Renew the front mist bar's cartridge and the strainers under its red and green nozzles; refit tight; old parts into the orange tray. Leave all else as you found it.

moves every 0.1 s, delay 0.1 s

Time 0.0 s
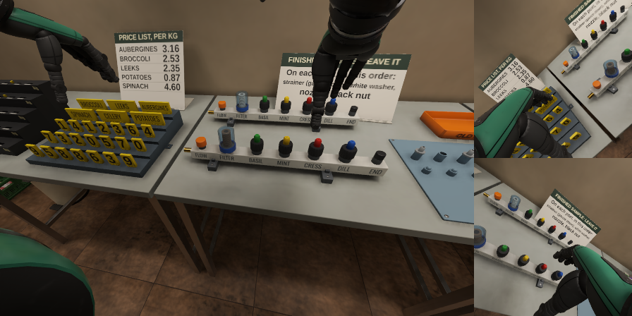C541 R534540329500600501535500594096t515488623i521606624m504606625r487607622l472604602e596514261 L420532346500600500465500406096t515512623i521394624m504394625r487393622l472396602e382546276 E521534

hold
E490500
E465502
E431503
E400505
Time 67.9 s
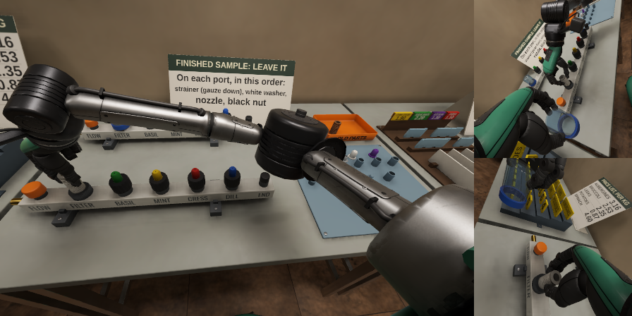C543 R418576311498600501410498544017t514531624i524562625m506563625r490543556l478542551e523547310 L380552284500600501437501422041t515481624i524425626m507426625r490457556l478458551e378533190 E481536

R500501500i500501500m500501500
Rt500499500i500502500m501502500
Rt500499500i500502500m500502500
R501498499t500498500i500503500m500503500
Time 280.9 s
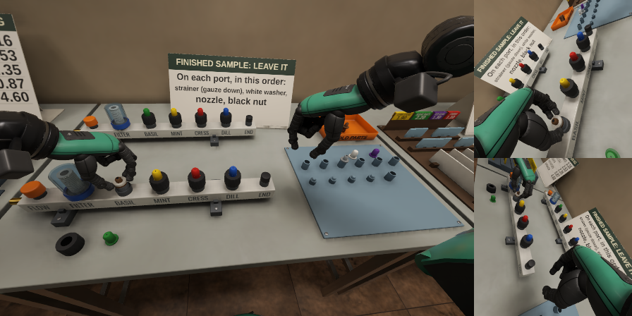C543 R537558322500600500419500559013t515527624i515566626m507543574r490540566l478539559e625523259 L440579314500600500437500422021t515472624i524436625m506436625r490460566l479461560e379521225 E481536

Lt500499500i499500500m499500500
Lt500495499i499501499m500501499r500500498l500500499
Lt500494498i500502499m500502499r500500497l501500497
L500498500t500493498i500504499m500503499
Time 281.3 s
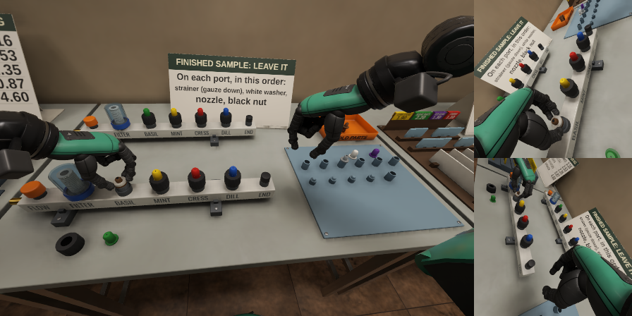C543 R537558322500600500419500559013t515527624i515566626m507543574r490540566l478539559e625523259 L440579314500600500437500422019t515471624i523436625m506437625r490460565l479461559e379521225 E481536

L500494500t500494499r500500497l501499497e501494499
L500491500m500503499r500500497l501500497
L500490500
L500490500t501494499r500500497l500500498
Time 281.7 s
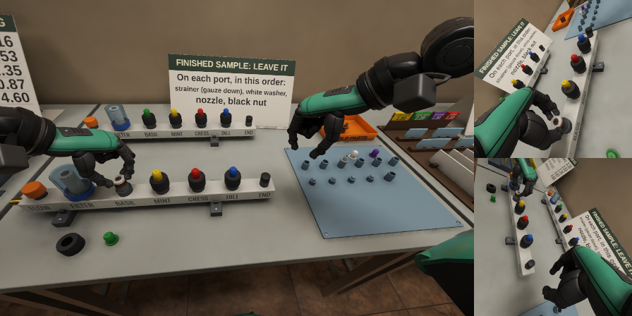C543 R537559322500600500419500559013t515527624i515566626m507543574r490540566l478539559e625523259 L440577314500600500437500422018t515471624i524437625m506438625r490460561l479461555e380519225 E481536

L500489500l500499498
L500491500
L500495500r500499498l500499499
hold
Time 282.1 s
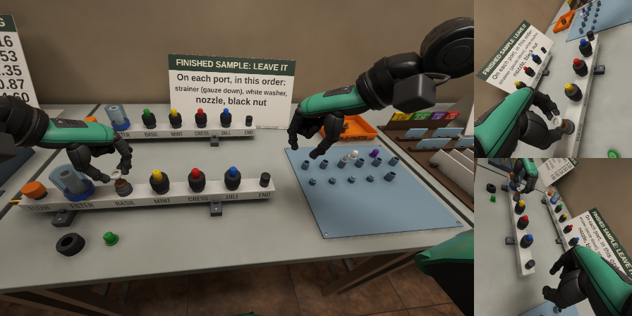C543 R537559322500600500419500559013t515527624i515566626m507543574r490540566l478539559e625523259 L440573314500600500437500422018t515471624i524437625m506438625r490460559l479460553e380519224 E481536

hold
L499496492r499499499l500499499
L497494484
L488494480
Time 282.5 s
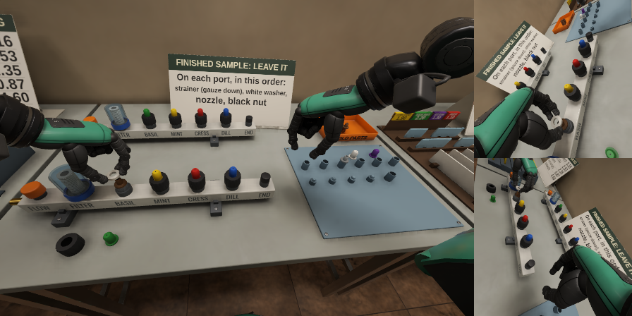C543 R537559322500600500419500559013t515527624i515566626m507543574r490540566l478539559e624523259 L440572310500600500437500422018t515471624i524437625m506438625r490459557l478459552e379519221 E481536

R498499499 L478496478
R491500499 L467498476
R481501498 L459500475
R468502498 L455502475500500500500
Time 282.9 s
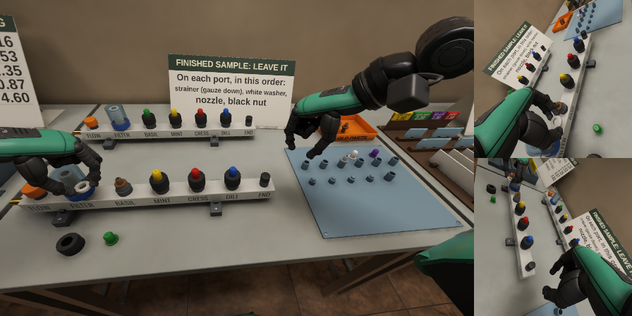C543 R535559322500600500419500559013t515527624i515566626m507543574r490540566l478539559e624524261 L429571302500600500437500422018t515471624i524437625m506438625r490458557l478459552e377524210 E481536

R457502497 L455503475
R451503496 L456503477
R449503496 L458503479
R447502496e451532556 L467502483
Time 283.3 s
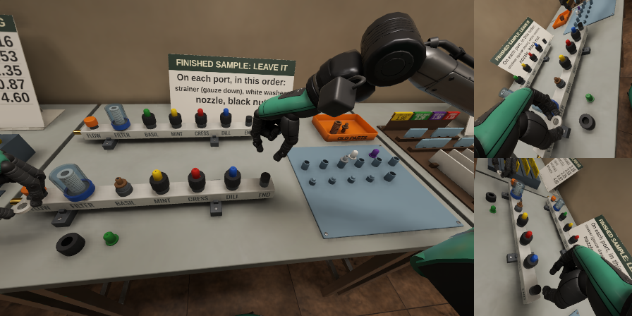C543 R516560320500600500419500559013t515527624i515566626m507543574r490540566l478539559e616538283 L410572291500600501437500422018t515471624i524437625m506438625r490458557l478459552e377532193 E481536

R447502496e447521548 L478501489
R447502496 L489501495
R448503496
R448503496
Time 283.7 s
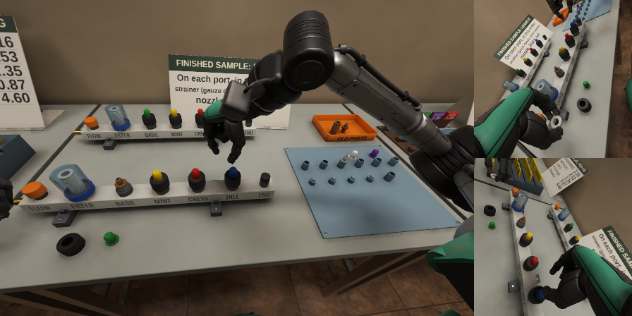C543 R493561319500600500419500559013t515527624i515566626m507543574r490540566l478539559e593549304 L402573287500600500437500422018t515471624i524437625m506438625r490458557l478459552e379536187 E481536

R448503495
R448503495
R448502496
R448503496
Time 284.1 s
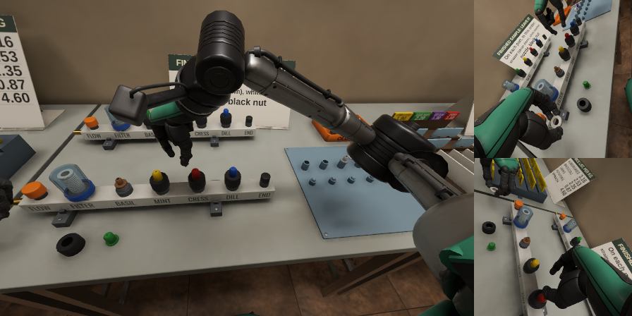C543 R471563317501600500419501559013t515527624i515566626m507543574r490540566l478539559e570551314 L402573287500600500437500422018t515471624i524437625m506438625r490458557l478459552e379535187 E481536

R448503496e453494505
R452503496
R457504497
R466509497
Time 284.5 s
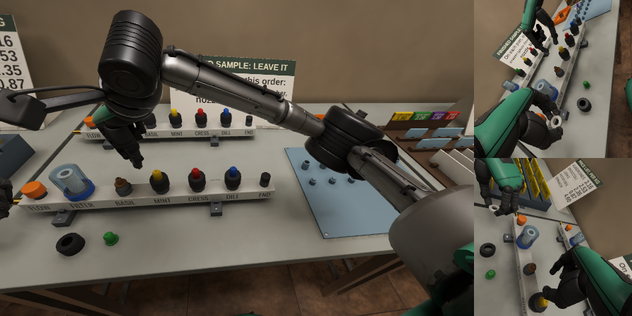C543 R449564315501600500419501559013t515527624i515566626m507543574r490540566l478539559e549549316 L402572287500600500437500422018t515471624i524437625m506438625r490458557l478459552e379535187 E481536

R477515498
R488517500
R495515500
R499509500
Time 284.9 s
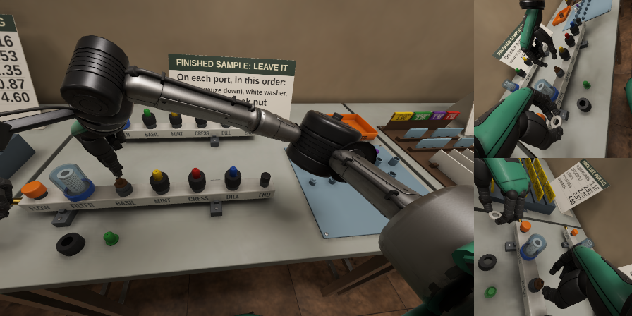C543 R440570314500600500419500559013t515527624i515566626m507543574r490540566l478539559e540550314 L402572287500600500437500422018t515471624i524437625m506438625r490458557l478459552e379535187 E481536

R500503500
hold
hold
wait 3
R501499501
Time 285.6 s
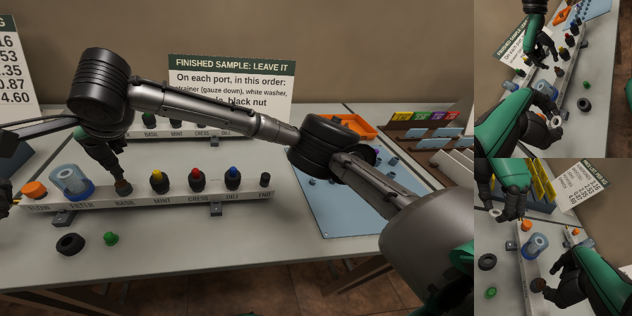C543 R440572314500600500419500559013t515527624i515566626m507543574r490540566l478539559e540551314 L402572287500600500437500422018t515471624i524437625m506438625r490458557l478459552e379535187 E481536

hold
R500499500
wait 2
R500508499
R500515498
